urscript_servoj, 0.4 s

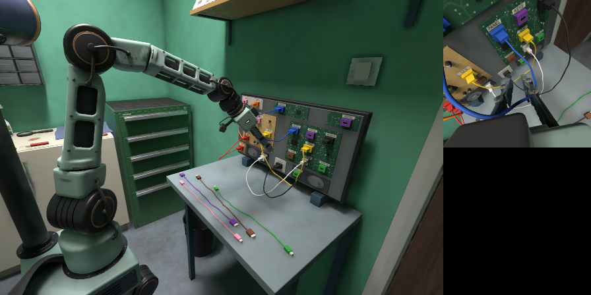R joints -34 10 -42 104 -18 30 39, 617 -116 213, 59 -32 -74, -52 -85 -4, 25. Torso joints 147. Base. Camera -14 -516 488, 65 67 -37, 72 -69 2
servoj([-0.5957, 0.1766, -0.7372, 1.8070, -0.3064, 0.5297, 0.6810])
rq_move(209)
set_torso([0.147])
set_base([0.000, 0.000, 0.0000])

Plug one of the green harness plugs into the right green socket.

servoj([-0.6643, 0.2011, -0.8469, 1.8226, -0.4061, 0.6540, 0.9865])
set_base([0.000, 0.000, -0.0001])
